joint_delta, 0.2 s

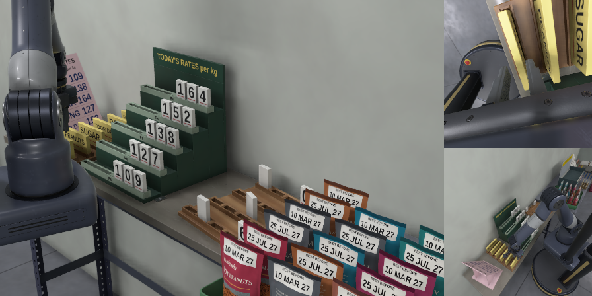R joints -72 43 91 0 45 -35, 197 428 100, 0 1 -100, 95 30 0, 27. Torso joints 498. Base. Camera -165 -1448 762, 40 84 -37, 90 -43 -2

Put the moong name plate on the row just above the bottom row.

R500509499500492500500 B500500500
